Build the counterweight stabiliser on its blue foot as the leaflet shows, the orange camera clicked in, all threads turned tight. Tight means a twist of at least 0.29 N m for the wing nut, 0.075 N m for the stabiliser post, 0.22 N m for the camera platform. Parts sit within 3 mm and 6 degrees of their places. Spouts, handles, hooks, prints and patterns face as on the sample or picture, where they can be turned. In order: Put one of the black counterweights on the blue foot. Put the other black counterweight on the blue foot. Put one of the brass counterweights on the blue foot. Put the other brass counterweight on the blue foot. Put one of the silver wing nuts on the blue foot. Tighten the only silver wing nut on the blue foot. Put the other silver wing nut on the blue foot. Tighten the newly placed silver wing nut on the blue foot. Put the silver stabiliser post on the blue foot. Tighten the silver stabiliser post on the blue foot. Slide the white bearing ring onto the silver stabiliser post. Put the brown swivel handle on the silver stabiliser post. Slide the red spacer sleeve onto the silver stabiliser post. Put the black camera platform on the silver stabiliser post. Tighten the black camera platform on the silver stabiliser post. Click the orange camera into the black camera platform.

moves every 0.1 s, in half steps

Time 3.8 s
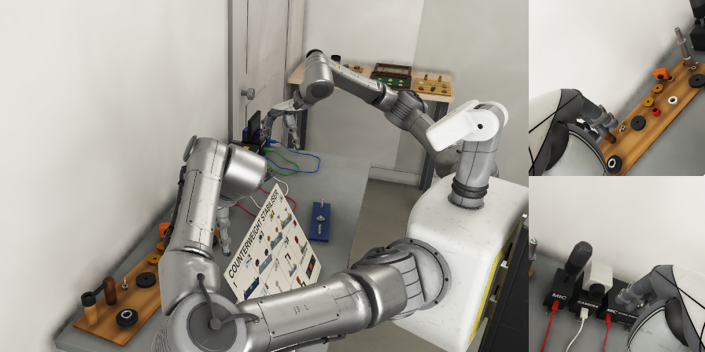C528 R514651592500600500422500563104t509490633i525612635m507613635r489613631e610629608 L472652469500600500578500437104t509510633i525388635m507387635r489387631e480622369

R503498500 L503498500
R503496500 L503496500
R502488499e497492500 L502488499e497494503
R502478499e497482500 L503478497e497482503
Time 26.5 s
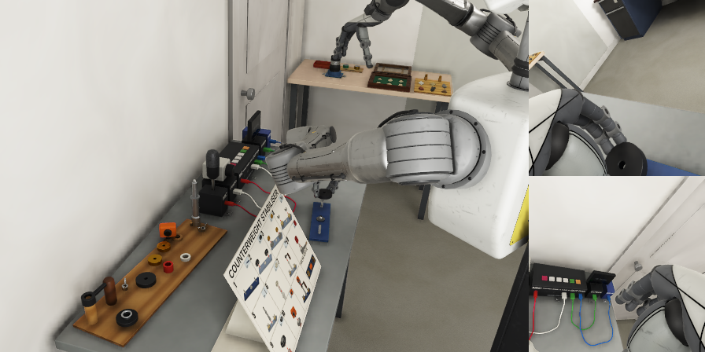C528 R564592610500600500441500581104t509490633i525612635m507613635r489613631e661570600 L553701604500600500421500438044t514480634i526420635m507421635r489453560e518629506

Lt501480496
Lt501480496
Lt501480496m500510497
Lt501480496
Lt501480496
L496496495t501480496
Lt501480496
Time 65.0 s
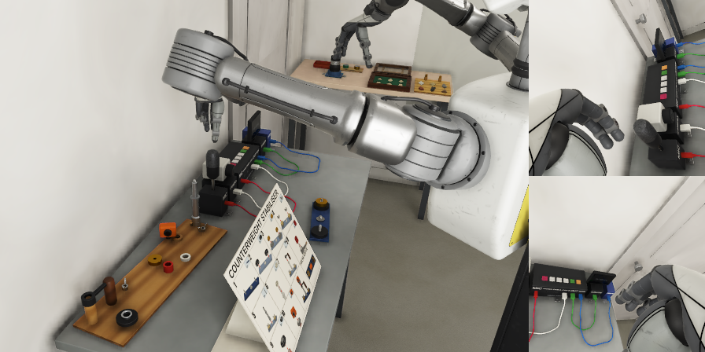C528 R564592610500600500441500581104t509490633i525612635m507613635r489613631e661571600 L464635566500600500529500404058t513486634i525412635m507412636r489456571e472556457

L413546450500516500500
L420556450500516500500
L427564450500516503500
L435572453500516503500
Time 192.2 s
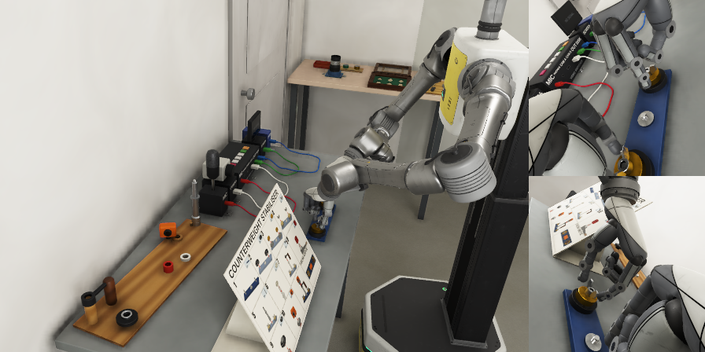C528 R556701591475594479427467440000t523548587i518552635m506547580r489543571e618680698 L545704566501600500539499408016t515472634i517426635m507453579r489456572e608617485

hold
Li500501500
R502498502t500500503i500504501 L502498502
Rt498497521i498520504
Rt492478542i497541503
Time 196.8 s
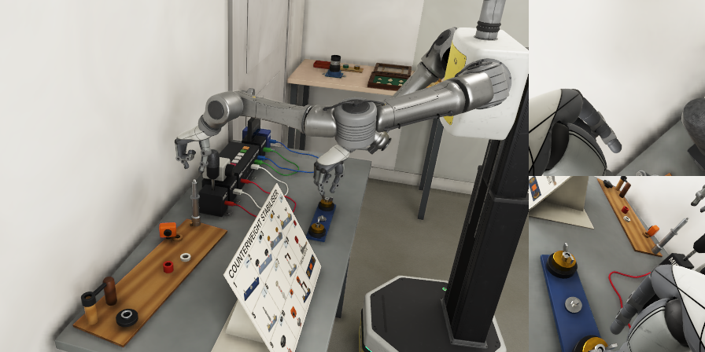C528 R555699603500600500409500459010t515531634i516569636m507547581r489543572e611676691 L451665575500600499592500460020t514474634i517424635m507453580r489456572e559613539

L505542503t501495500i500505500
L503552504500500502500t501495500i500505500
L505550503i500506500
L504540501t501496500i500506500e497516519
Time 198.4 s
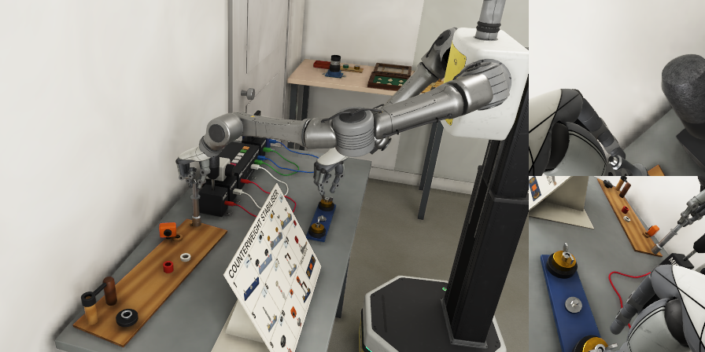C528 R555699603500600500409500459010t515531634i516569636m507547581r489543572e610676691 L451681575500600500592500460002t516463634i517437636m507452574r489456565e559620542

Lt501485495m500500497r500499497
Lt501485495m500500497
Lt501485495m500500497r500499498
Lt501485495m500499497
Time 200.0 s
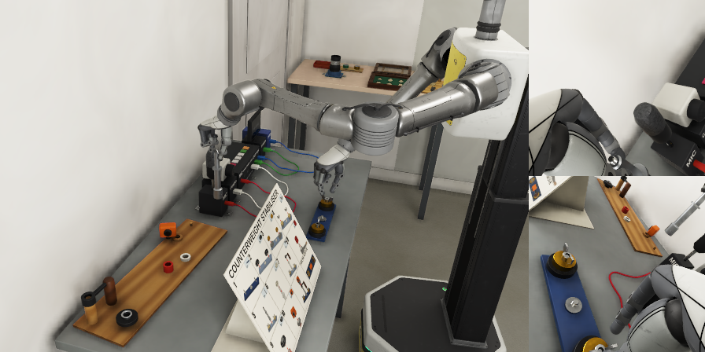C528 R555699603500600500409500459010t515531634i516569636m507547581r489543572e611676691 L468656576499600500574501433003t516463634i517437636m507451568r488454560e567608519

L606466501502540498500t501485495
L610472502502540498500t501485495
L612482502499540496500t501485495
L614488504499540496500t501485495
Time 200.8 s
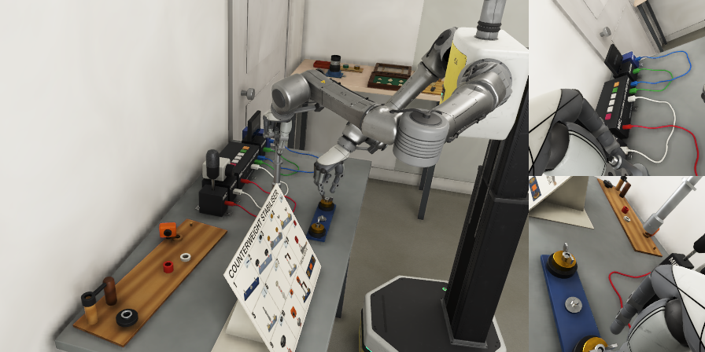C528 R555699603500600500409500459010t515531634i516569636m507547581r489543572e611676691 L515650577499600500524500403003t516463634i517437636m507451568r488454560e587603497

L604532514500540498500t501485495
L598540517502540498500t501485495
L594550519501540496500t501485495
L589558522500538498500t501485495
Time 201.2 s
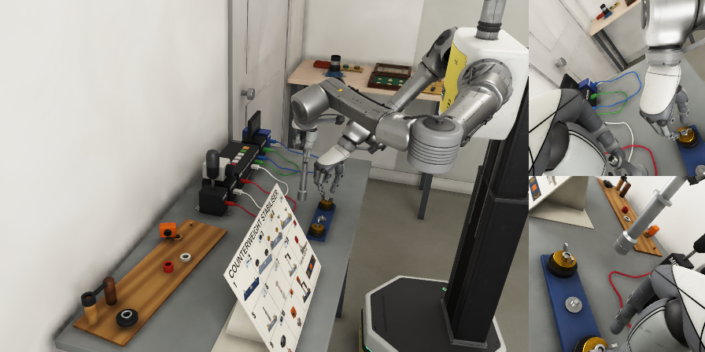C528 R555699603500600500409500459010t515531634i516569636m507547581r489543572e611676691 L535659580499600501495501400003t516463634i517437636m507451568r488454560e592605493

L578562522500536498500t501485495
L566560522500534498500t501485495i503515494
L550550520500528498500t501485495
L533538517500518500500t501485495e491520510
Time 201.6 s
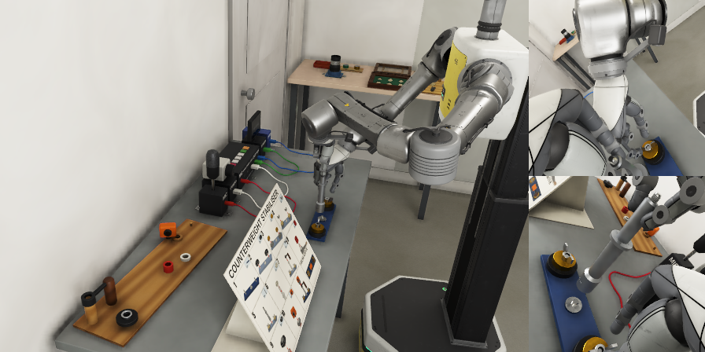C528 R555699603500600500409500459010t515531634i516569636m507547581r489543572e611676691 L549671584500600500472500404003t516463634i518437635m507451568r488454560e593612493

L520522509500510500500t501485495
L511506504t502485495
Lt502485495
Lt502485495
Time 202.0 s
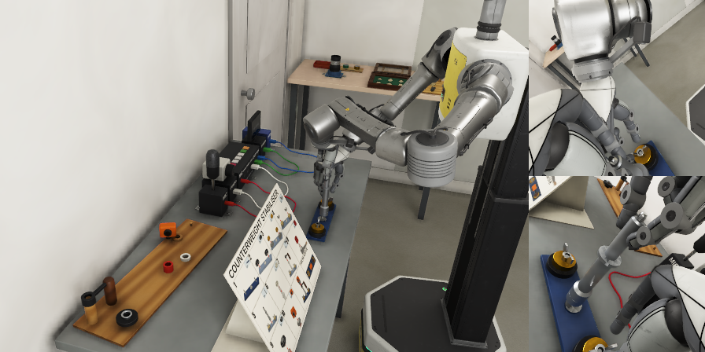C528 R555699603500600500409500459010t515531634i516569636m507547581r489543572e610676691 L551674585500600500468500405003t516463634i518437635m507451568r488454560e592613494

Lt502485495
hold
hold
L500498502
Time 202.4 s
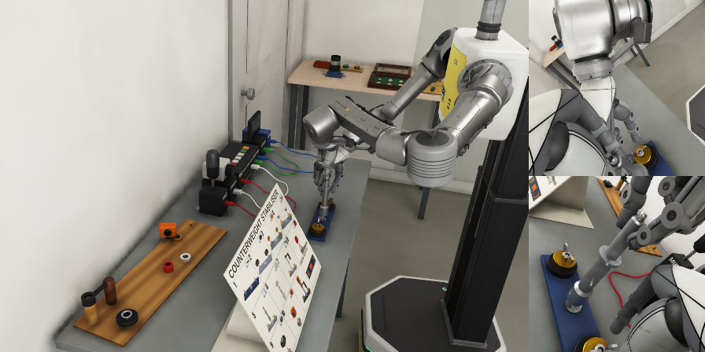C528 R555699603500600500409500459010t515531634i516569636m507547581r489543572e610676691 L551674585500600500468500405003t516463634i518437635m507451568r488454560e592613494

hold
hold
hold
R502504502t501503500i501495499
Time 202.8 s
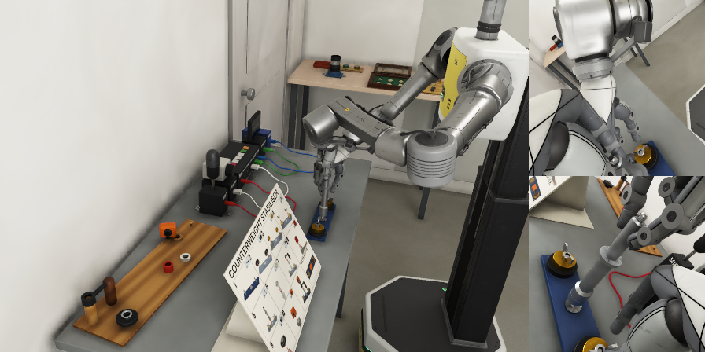C528 R555699603500600500409500459010t515531634i516569636m507547581r489543572e610676691 L551674585500600500468500405003t516463634i518437635m507451568r488454560e592613494

R503510504t501505500i501493499
R503520506i501494500
R503528504t501504500i500496500
R503528504t500504500i500496500
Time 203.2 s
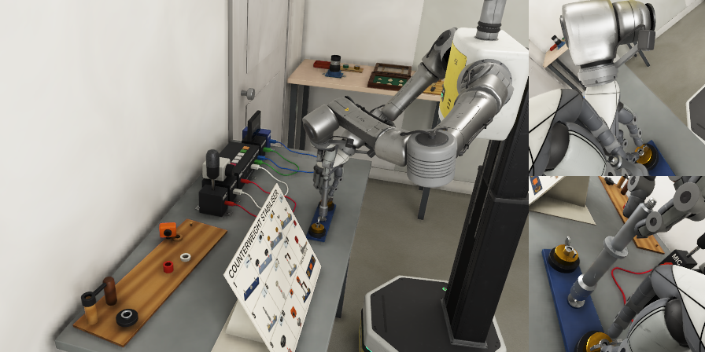C528 R555703603500600500409500459002t516536634i517562636m507547581r489543572e612677692 L551674585500600500468500405003t516463634i518437635m507451568r488454560e592613494

R502518502i500495500
R502514502i500498499
R504520501t500507498i501493497m500500498r500500498
R502522502t501508497m500500497r500500497
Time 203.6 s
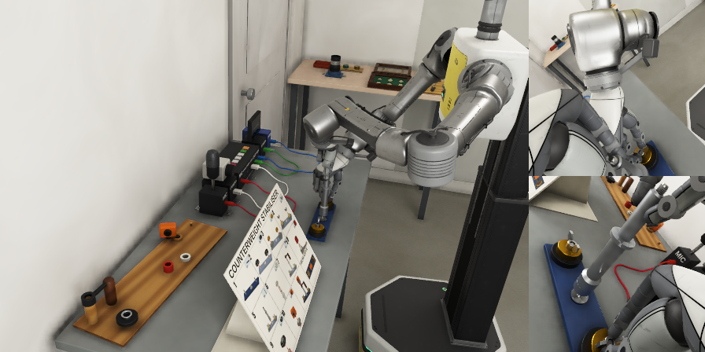C528 R555705603500600500409500459003t516535635i517563636m507547581r489543572e613678692 L551674585500600500468500405003t516463634i518437635m507451568r488454560e592613494

Rt501510497i501491497m500500496r500500497
Rt501511497i502490497m500500496r500500497
Rt501512497i502489497r500500497
R505514503t501514496i502488496m500500497
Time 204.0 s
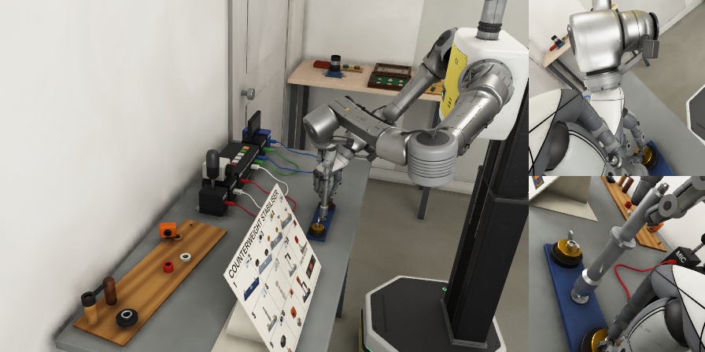C528 R555706603500600500409500458003t516535634i517561635m507547576r489543567e613678692 L551674585500600500468500405003t516463634i518437635m507451568r488454560e592613494

R505516503t501515496i502487496m500500497r500501498 L500498500
R505520503t501516495i502486495m500500497r500501498 L498502498504500499500
Rt502517495i503485494m500500497r500501498 L498506498
Rt502518494m500501497r500501498 L498510500502500502500
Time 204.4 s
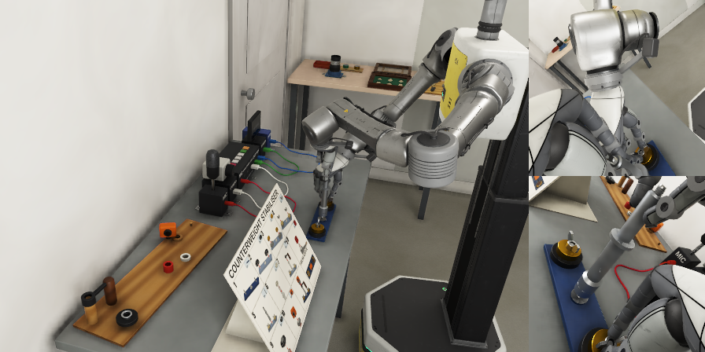C528 R555706603499600499409499458003t516535634i517561636m507547572r489544564e613678692 L550675585500600502468502405003t516463634i518437635m507451568r488454560e593614494

Rt502519494i503483493r500501498 L500510502
Rt502520494i502482493m500501498r500501498 L502510502
Rt502521493i503481492r500501498
R505522503t502521493m500500498
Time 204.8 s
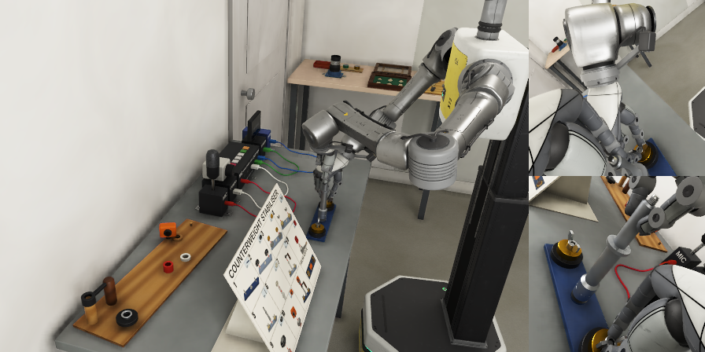C528 R555706603500600499409500458003t516535634i519561635m507549569r489546562e613678692 L550677585499600502468502405003t516463634i518437635m507451568r488454560e593615494

Rt502521493r500501499
Rt502521493r500501499 L500500500
Rt502521493 L500500500500502500500
Rt502521493 L500500502498510498500
Rt502521493 L500500502496520499500
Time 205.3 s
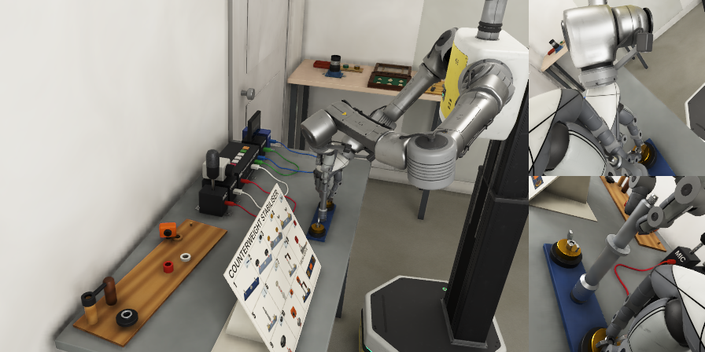C528 R555706603499600499409499459003t516536634i520561635m507548568r489547561e613678692 L550677585500600502463502407003t516463634i518437635m507451568r488454560e592616494

Rt502521493 L500500502496516499500
Rt502521493
Rt502521493 L502498502498502500500t504485496
Rt502521493 Lt504485496
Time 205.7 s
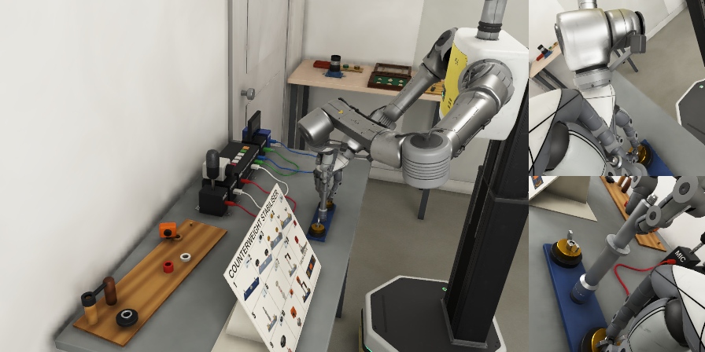C528 R555706603500600499409499459003t516536634i520561635m507548568r489547561e613678692 L550677585500600500458500409003t516463634i518437635m507451568r488454560e590616496

Rt502521493 Lt504485495
Rt502521493 L500500500500514500500t504485495
Rt502521493 L500500500500530500500t505484495
Rt502521493 L500500500500548500500t505485495
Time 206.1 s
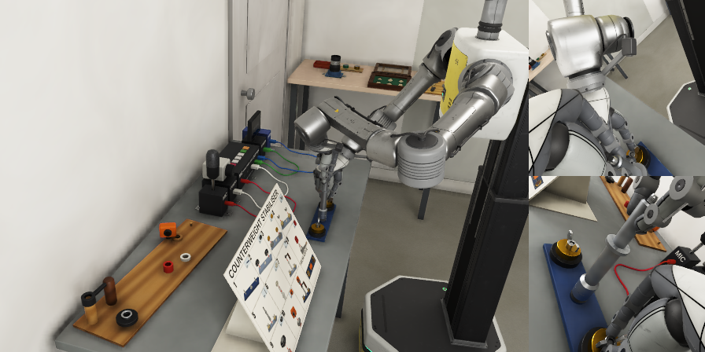C528 R555706603500600499409499459003t516536634i520561635m507548568r489547561e613678692 L550677585500600500445500416003t516463634i518437635m507451568r488454560e588617498

Rt502521493 L500500502500558500500t505485495
Rt502521493 L500500502500544500500t505485495
Rt502521493 L500500502498520500500t505485495
Rt502521493 Lt505485495
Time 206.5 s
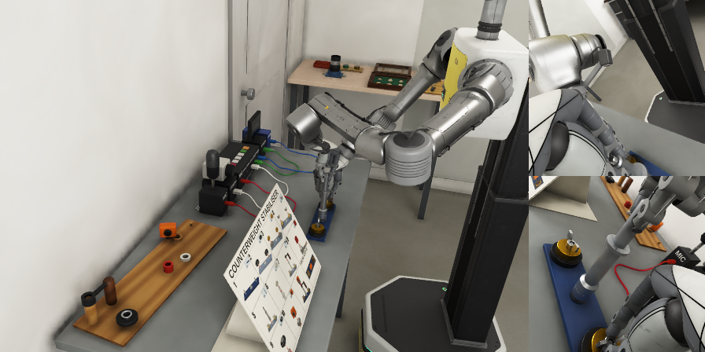C528 R555706603500600499409499459003t516536634i520561635m507548568r489547561e613678692 L550677585500600500426500433003t516463634i518437635m507451568r488454560e583619503

Rt502521493 Lt505485495
Rt502521493 Lt504487496i501512496
Rt502521493 L500498500t502495499i500505499
Rt502521493 L500496500500500500500t500501500i501500500
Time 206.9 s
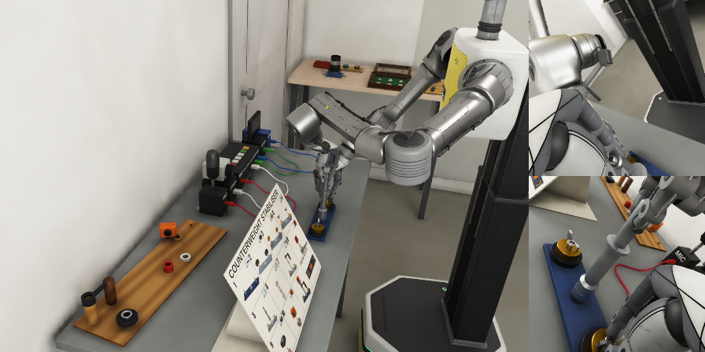C528 R555706603500600499409499459003t516536634i520561635m507548568r489547561e613678692 L550677585500600500426500433004t516464634i517436636m507451568r488454560e582618504

Rt502521493 Li501500500
Rt502521493 L500494502t500501500i500500499
Rt502521493 L500482500i500500499
Rt502521493 L500468500t500502500i500498500
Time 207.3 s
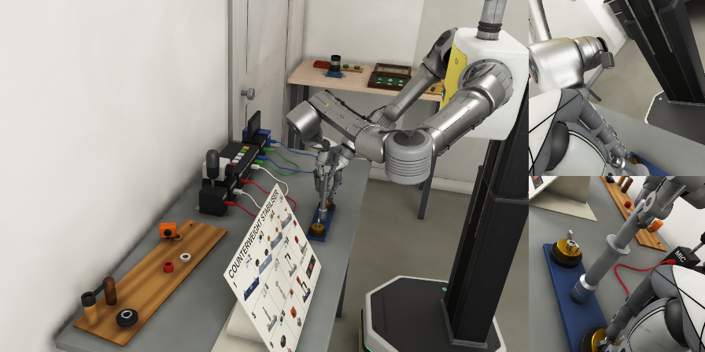C528 R555706603500600499409499459003t516536634i520561635m507548568r489547561e613678692 L550675585500600500426500433006t516465634i518434635m507451568r488454560e582618503

Rt502521493 L501450492500490500500t499505500i499493500m500500502r500501502
Rt502521493 L499436482502476500500t499509500i499489500m500502504r500501506
Rt502521493 L506446473502468498500t498511500i498489500m500501508r501503507e534454460
Rt502521493 L513468469502464498500t498511500i499490500r501502507
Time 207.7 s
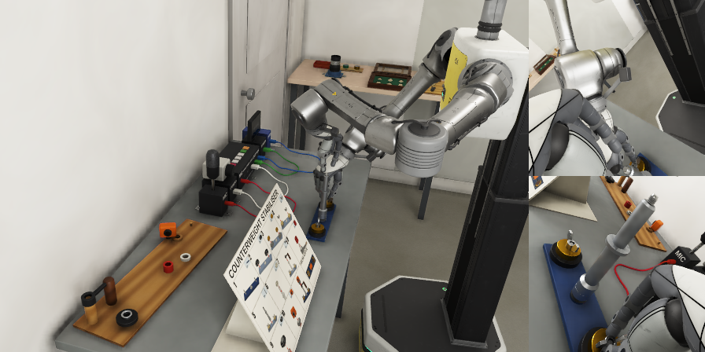C528 R555706603500600499409499459003t516536634i520561635m507548568r489547561e613678692 L551664581500600501439501421021t514475634i516423635m507453574r489456567e587610498

Rt502521493 L521488470502462498500t498511500i499490500m500500507r501501505
Rt502521493 L526502472504460497500t498511500i500490500r500500503
Rt502521493 L528514473504460497500t498511500i500489500m500500503
Rt502521493 L528524475504462499500t498511500i500489500r500500501
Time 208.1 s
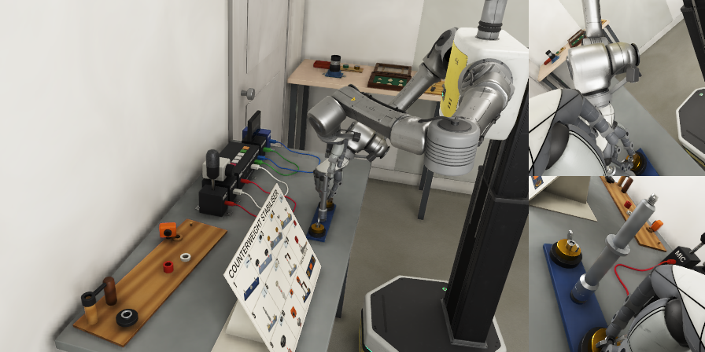C528 R555706603500600499409499459003t516536634i520561635m507548568r489547561e613678692 L556665575501600503464503407042t512489634i516409636m507453579r489457571e599604488

Rt502521493 L529530479502462500500t498511500i500489500m500500501
Rt502521493 L530536483502462500500t498511499i500489500
Rt502521493 L528542487502462500500t498511499i500490500
Rt502521493 L526546488504462501500t498510499i500490499
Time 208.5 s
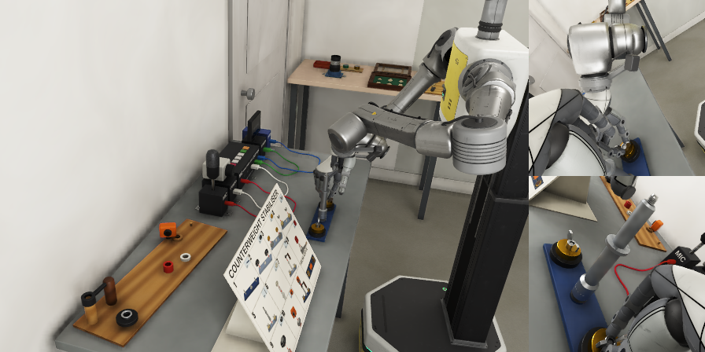C528 R555706603500600499409499459003t516536634i520561635m507548568r489547561e613678692 L562673571501600504491504401064t510504634i516394636m507453580r489457571e610600482

Rt502521493 L525550492504462501500t499509499i501492498
Rt502521493 L523554494502462502500i500495499
Rt502521493 L520556499502460500500
Rt502521493 L516558501502460502500
